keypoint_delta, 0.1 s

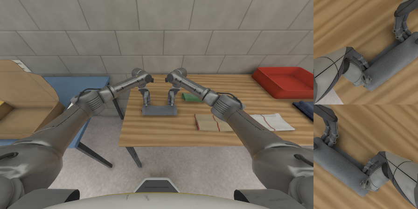R 107 601 523, -7 68 -73, -12 72 69, 28, tips 15 29 134, 24 73 135, 6 72 135, -11 72 131. L -73 602 524, 7 69 -72, -12 -71 -69, 27, tips 15 -29 135, 25 -72 136, 6 -72 136, -12 -71 131. Base. Head 0 49. Camera 644, 0 75 66, 100 0 0

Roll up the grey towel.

R500495502499513509500504506t500501500i500500500m500500500r500500500 L500496503501510508500501504t500499499i500500500m500500500r500500500 B500500500
